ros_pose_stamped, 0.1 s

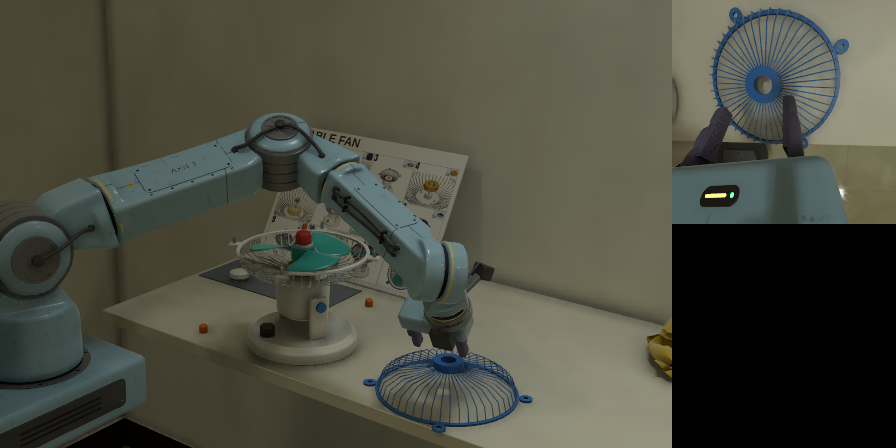R 502 -447 94, 56 8 -82, 14 -99 0, 64. Camera -748 -1129 735, 77 56 -30, 60 -80 2
pose: {position: {x: 0.5020, y: -0.4471, z: 0.0936}, orientation: {x: -0.952, y: -0.067, z: -0.296, w: 0.023}}
gripper: {position: 0.0637}

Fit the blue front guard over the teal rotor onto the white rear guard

pose: {position: {x: 0.5133, y: -0.4458, z: 0.0806}, orientation: {x: -0.952, y: -0.067, z: -0.296, w: 0.023}}
